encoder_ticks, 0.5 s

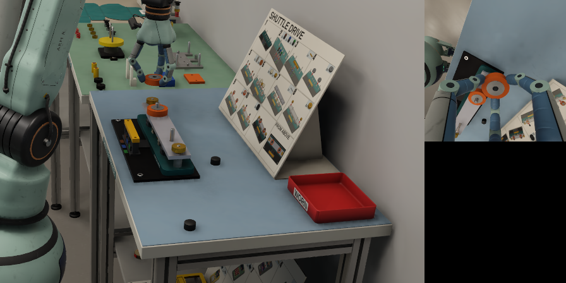R joints -47 3 103 -9 67 50, 290 290 117, -1 0 -100, 100 -1 -1, 43, tips 0 -29 146, 25 15 146, -27 15 146. Torso joints 147. Base. Camera -56 -1230 639, 29 87 -40, 96 -29 8
1516,2078,3221,1950,2810,2619,43,0,-29,146,25,15,146,-27,15,146,147,0,0,2048

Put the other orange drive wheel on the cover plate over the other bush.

1688,1934,3365,1978,2787,2438,29,0,-13,140,7,3,138,-6,4,137,147,0,0,2048
